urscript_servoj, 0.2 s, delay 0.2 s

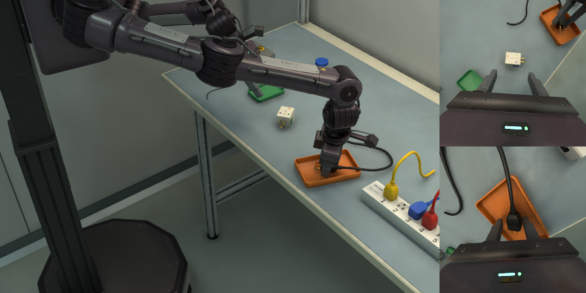R joints 71 39 -91 26 -72 20 -64, 571 -434 24, 4 26 -96, -61 -76 -23, 44. L joints 36 -1 -47 83 -53 -63 -118, 524 -152 117, 40 -38 -83, -69 -73 0, 68. Torso joints 812. Camera -77 -1441 1060, 26 73 -63, 92 -38 -6
servoj([1.2460, 0.6794, -1.5879, 0.4568, -1.2597, 0.3527, -1.1157]) # right
rq_move(154) # right
servoj([0.6254, -0.0091, -0.8197, 1.4461, -0.9233, -1.0923, -2.0552]) # left
rq_move(97) # left
set_torso([0.812])

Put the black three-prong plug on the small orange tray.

servoj([1.3093, 0.7629, -1.6326, 0.5930, -1.2787, 0.3619, -1.0564]) # right
rq_move(153) # right
servoj([0.6241, -0.0080, -0.8209, 1.4490, -0.9228, -1.0931, -2.0545]) # left
